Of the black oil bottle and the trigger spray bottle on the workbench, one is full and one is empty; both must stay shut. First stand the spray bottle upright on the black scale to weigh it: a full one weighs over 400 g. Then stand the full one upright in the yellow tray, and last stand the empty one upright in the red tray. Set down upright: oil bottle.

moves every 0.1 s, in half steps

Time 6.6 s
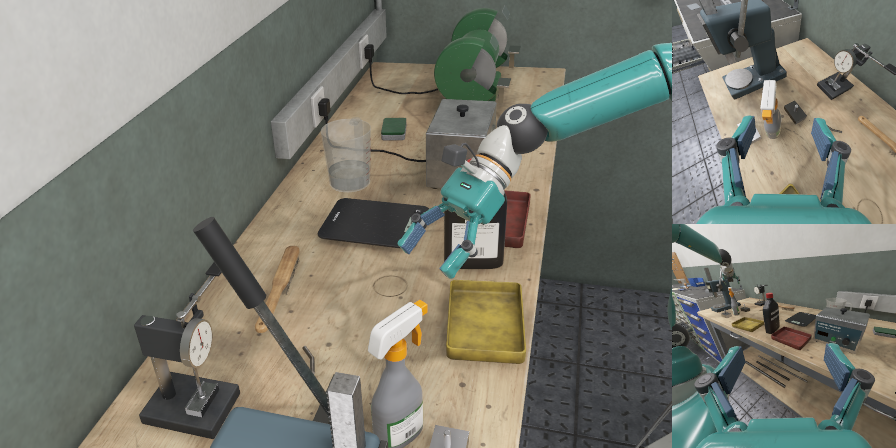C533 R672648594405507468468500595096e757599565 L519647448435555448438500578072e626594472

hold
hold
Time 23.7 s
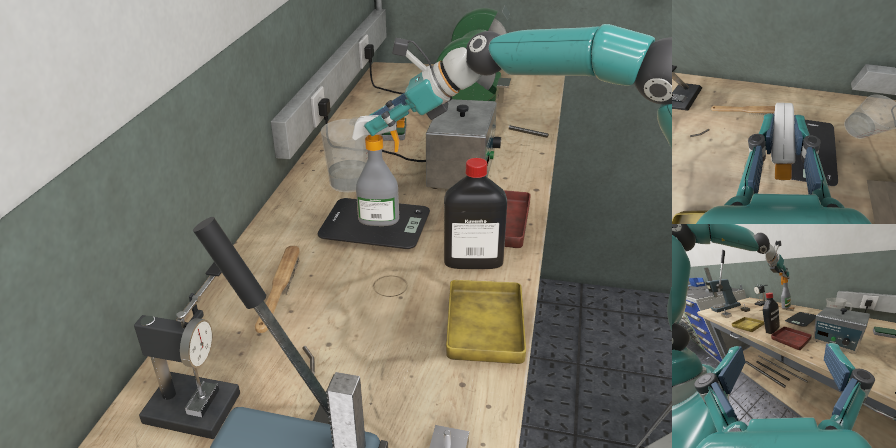C533 R671648594405507468468500595096e757599565 L506636541418555517521500598024e612599485

L543500394500468500500
L551502399500466500500
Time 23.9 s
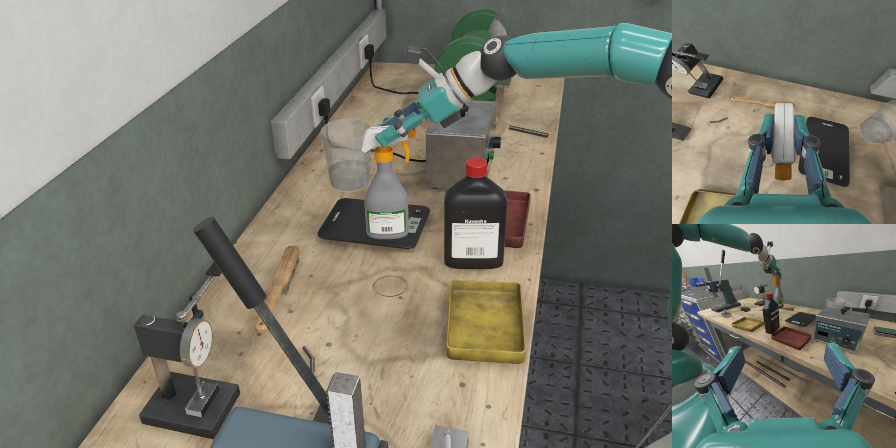C533 R671648595405507468468500595096e757599565 L511637527417555505506500600024e617597480

L558502403500466500500
L567504410500466500500
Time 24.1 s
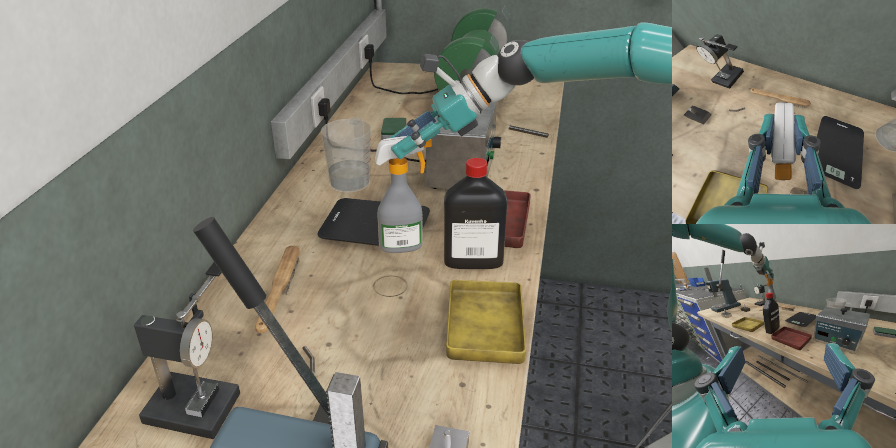C533 R671648594405507468468500595096e757599565 L518638516416555494493500600024e622595475

L576506415500468500500
L582508421500468500500
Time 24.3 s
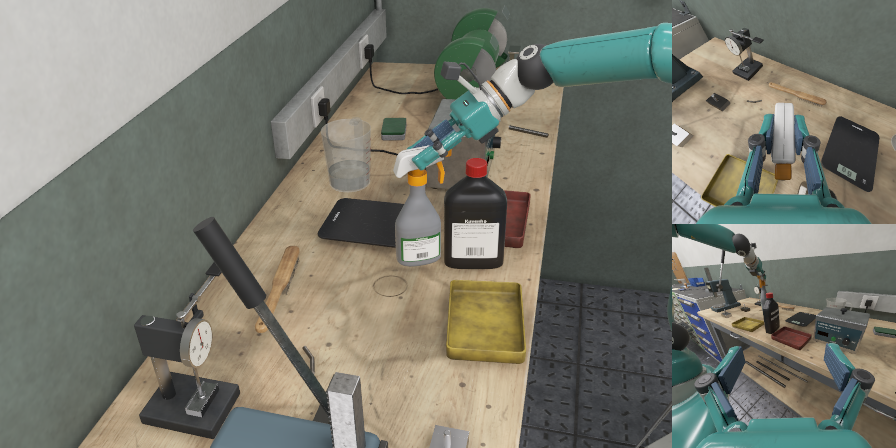C533 R671648594405507468468500595096e757599565 L525639507418555484481500598024e628594471

L583510426501468498500
L582514430501468498500
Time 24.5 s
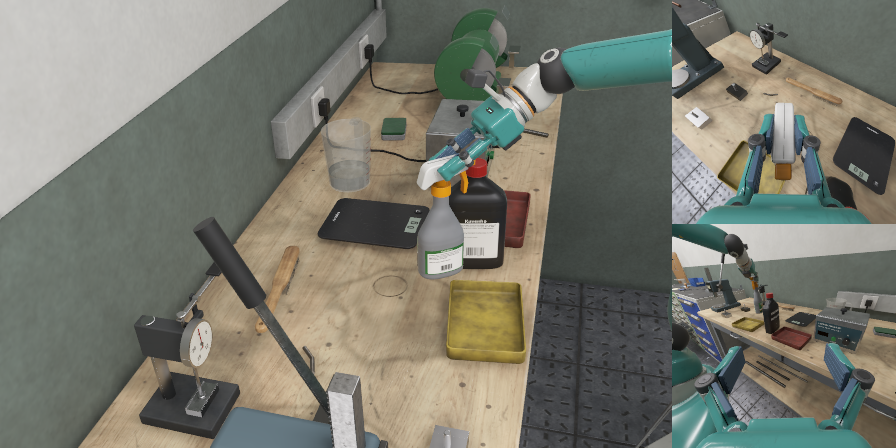C533 R671648594405507468468500595096e757599565 L534640499420555475470500595024e633593466

L580518435500470500500
L568520446499476502500
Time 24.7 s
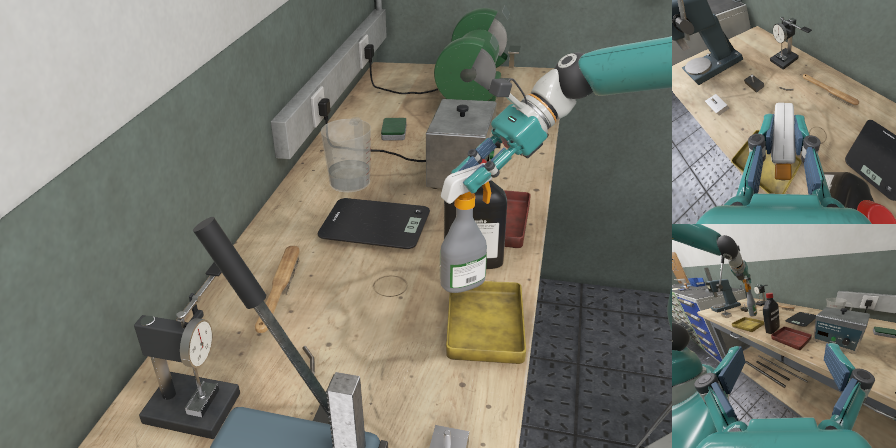C533 R671648594405507468468500595096e757599565 L541642493423555468462499592024e638593462

L553524458498482499500
L531526474499488497500
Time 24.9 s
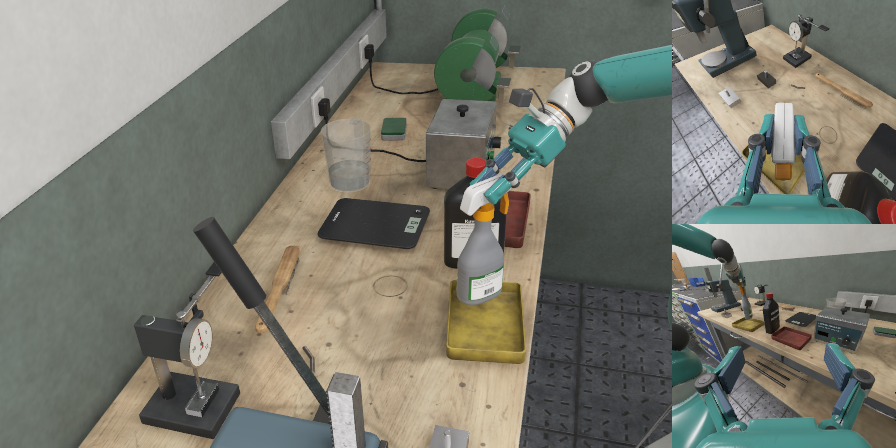C533 R672648594405507468468500595096e757599565 L549645487426555461453500588024e640593460

L514522488500494500500
L505512497
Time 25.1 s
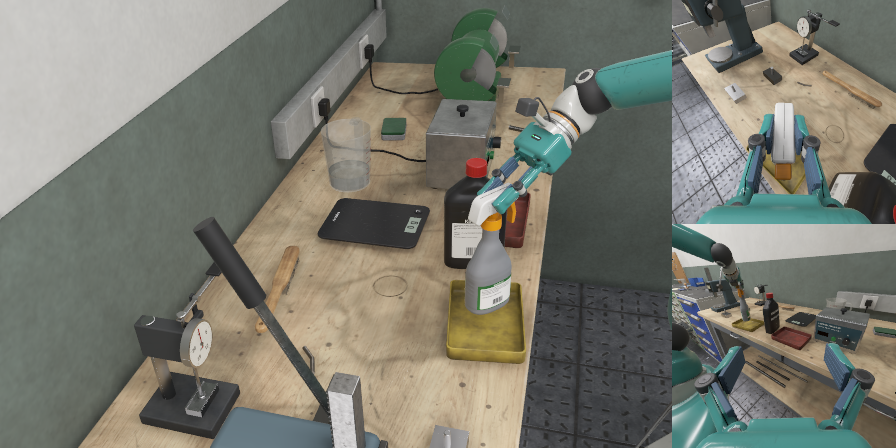C533 R671648594405507468468500595096e757599565 L550648485427555459451500587024e641593460

hold
hold
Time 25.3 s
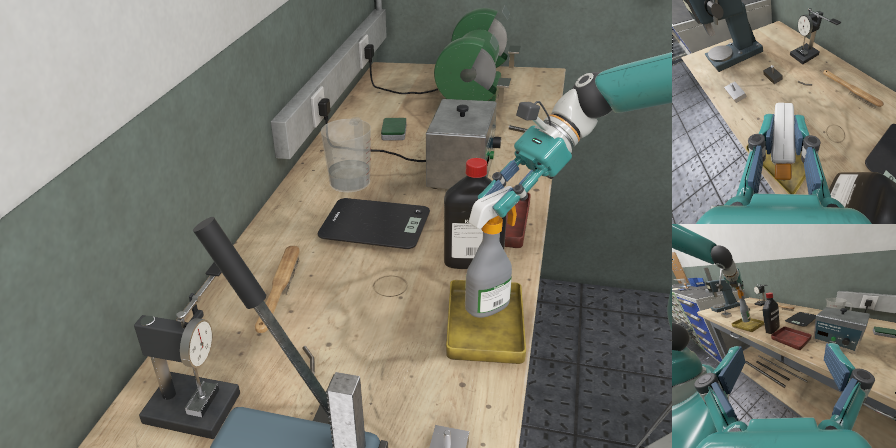C533 R671648594405507468468500595096e757599565 L551649485427555459451500587024e640593460

hold
hold
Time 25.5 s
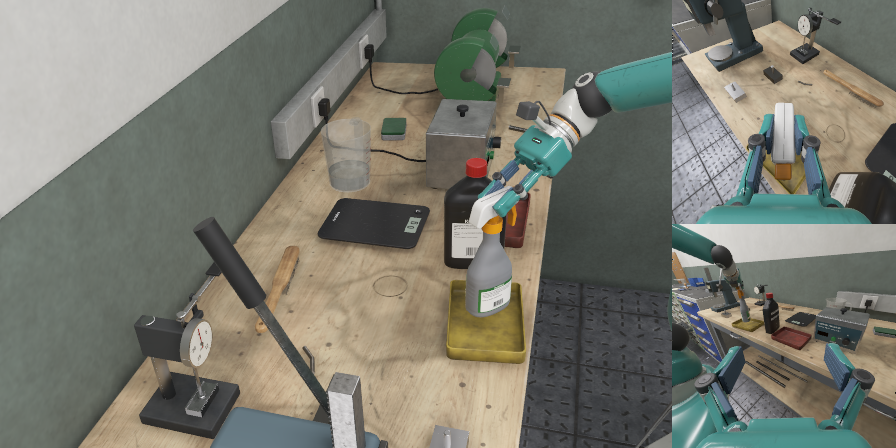C533 R671648594405507468468500595096e757599565 L551649485427555459451500587024e640593460

L503508499
L503520499
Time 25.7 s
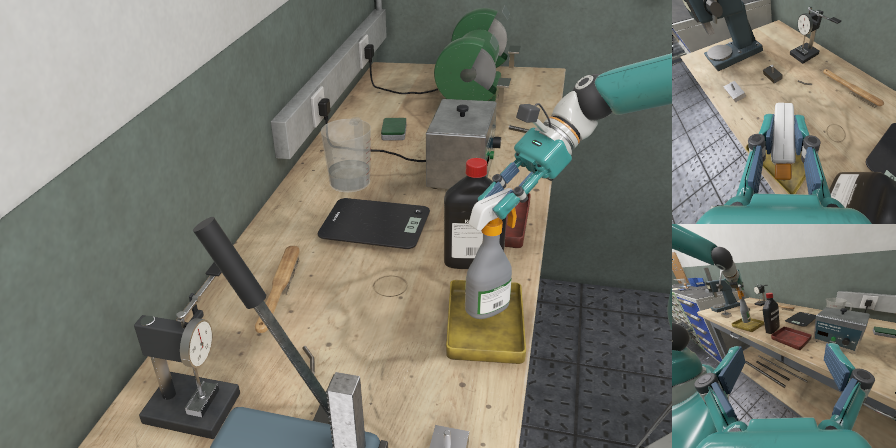C533 R672648594405507468468500595096e757599565 L551651485427555459451499587024e640593460

L502528501
L502528501
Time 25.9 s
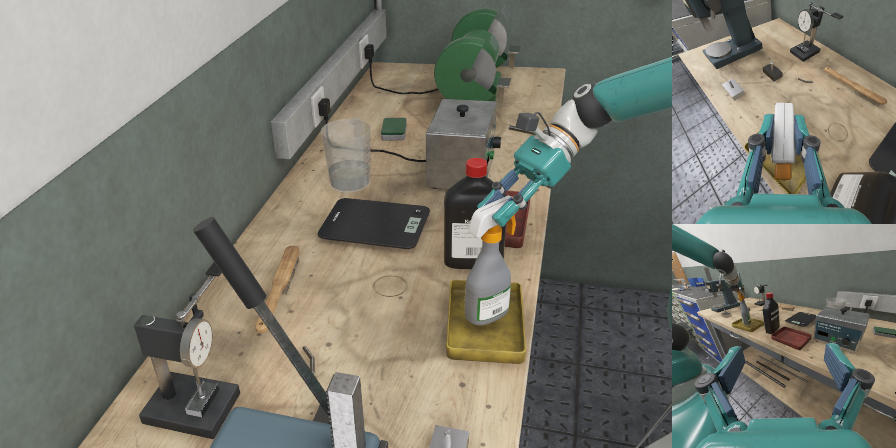C533 R671648594405507468468500595096e757599565 L551654485427554459451499587024e639593461

L502524501
L503518499
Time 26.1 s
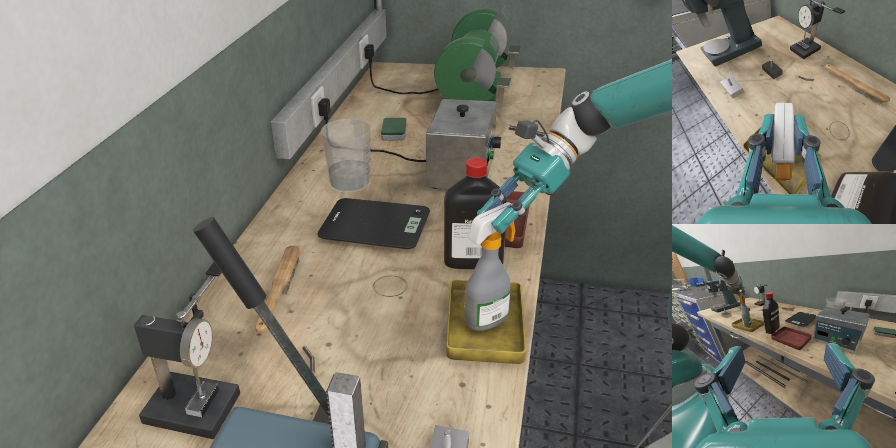C533 R671648594405507468468500595096e757599565 L551657486427555459451499587024e638593463

L503512499
L501508498501498498540
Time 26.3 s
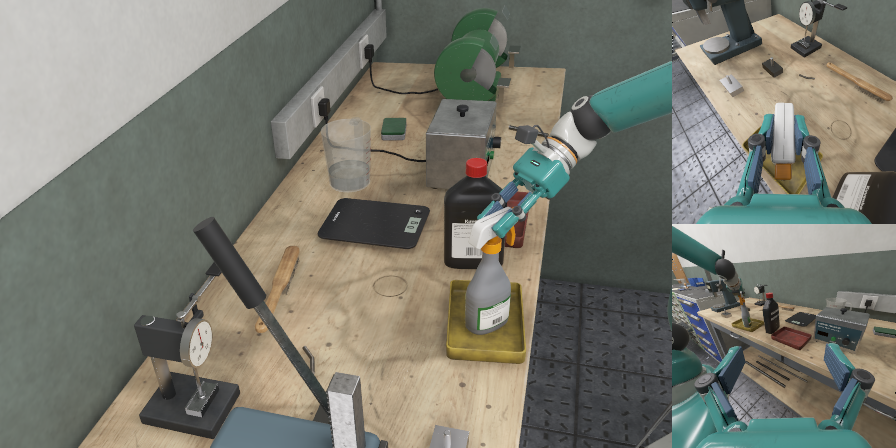C533 R672648594405507468468500595096e757599565 L551659485427555459451500587024e637593463

L500502500500498500540
L502502501500500500540
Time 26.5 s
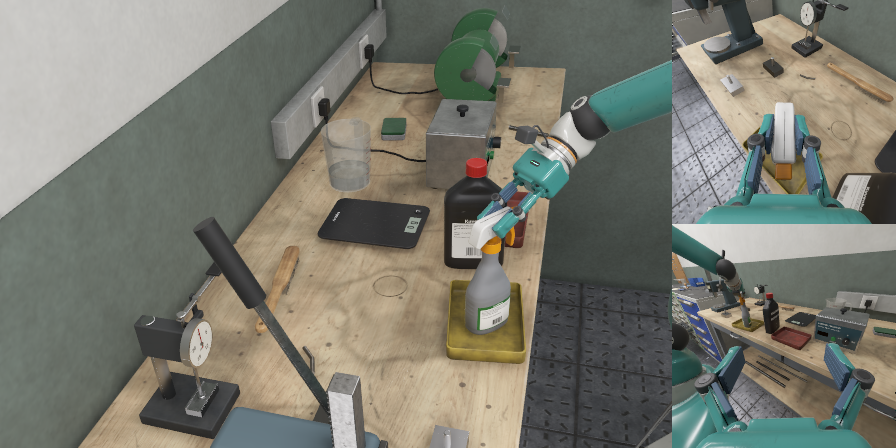C533 R672648594405507468468500595096e757599565 L551659485427555459450499587025e637593464

L500500500501500498540
L501498498500500500540
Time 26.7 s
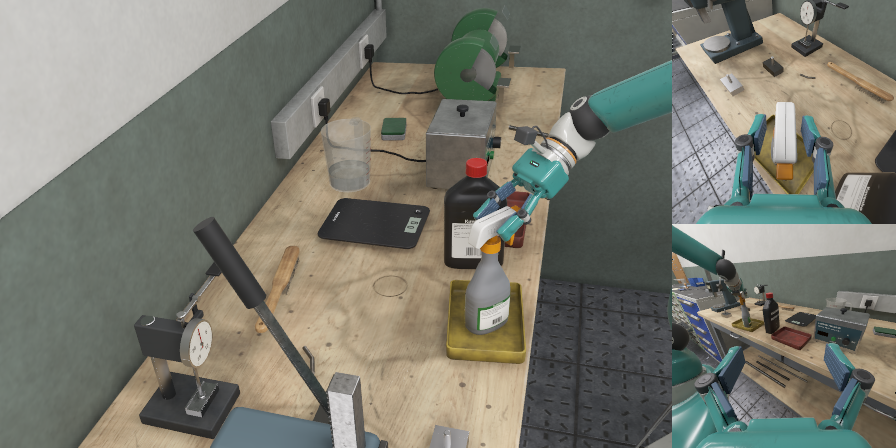C533 R672648594405507468468500595096e757599565 L551659485427555459450500587052e637593464

L501498498500500500540
L500498500500500500537
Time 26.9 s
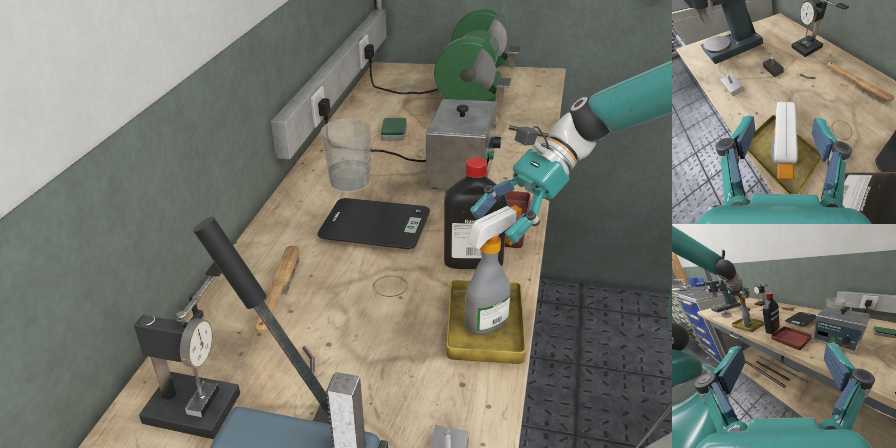C533 R672648594405507468468500595096e757599565 L551659485427555459450500587080e637593464

hold
hold
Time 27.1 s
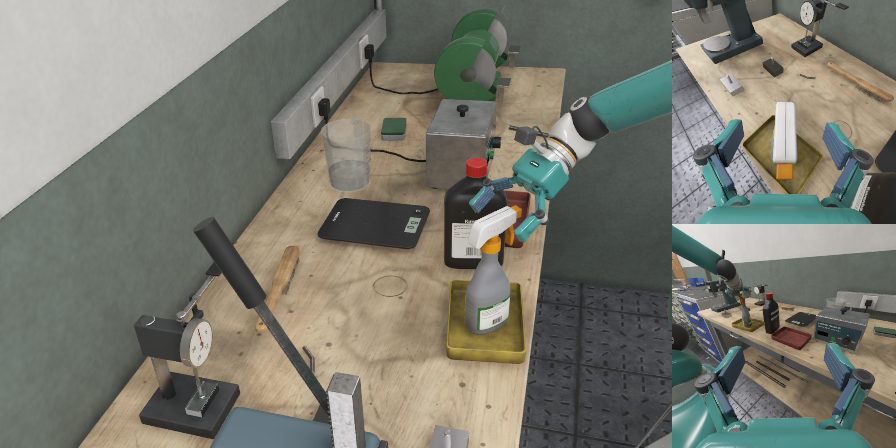C533 R672648594405507468468500595096e757599565 L551659485427555459450500587096e637593464

hold
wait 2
L506482502
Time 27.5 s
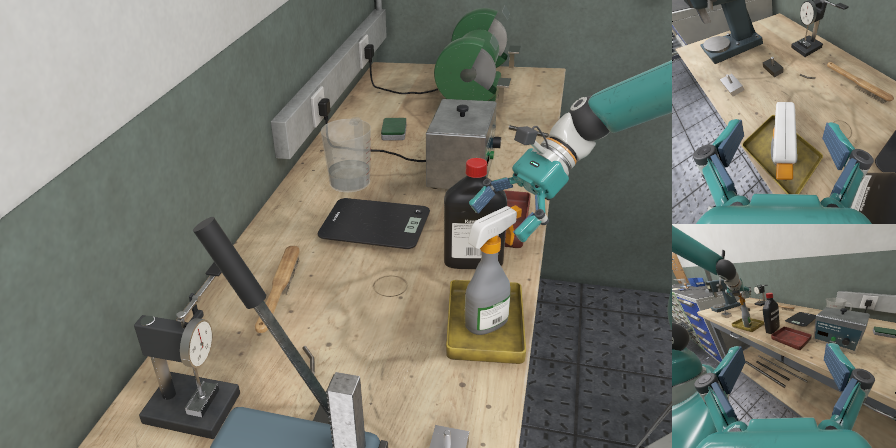C533 R672648594405507468468500595096e757599565 L551659485427555459450500587096e637593464

L511464506
L522446517499504502500
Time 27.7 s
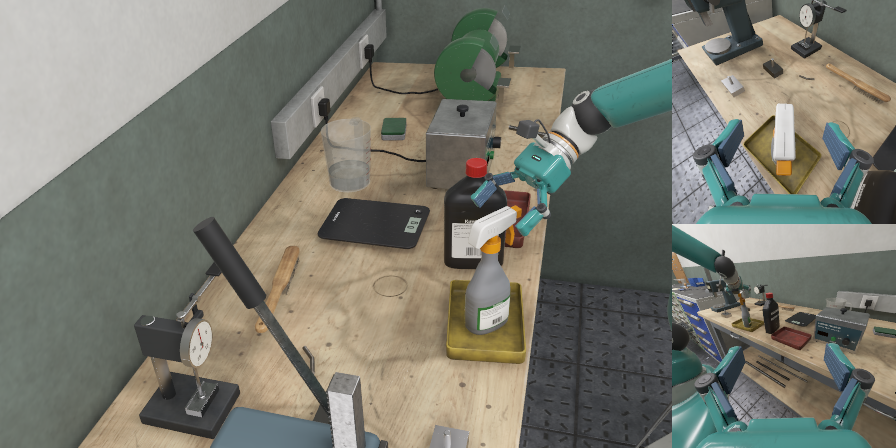C533 R672648594405507468468500595096e757599565 L552656486427555459450500587096e638593462

L531436535499512502500
L538446558500522500500
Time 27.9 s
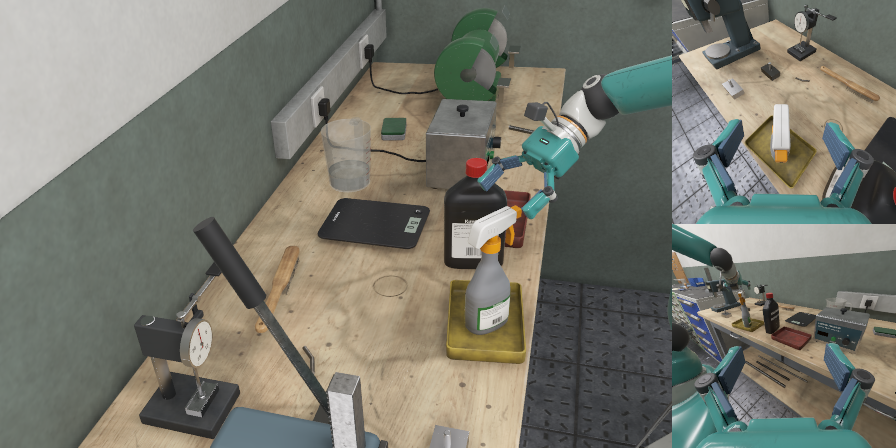C533 R672648594405507468468500595096e757599565 L555649490425554462454499589096e640594458

L544464579501530498500
L545484588501536496500
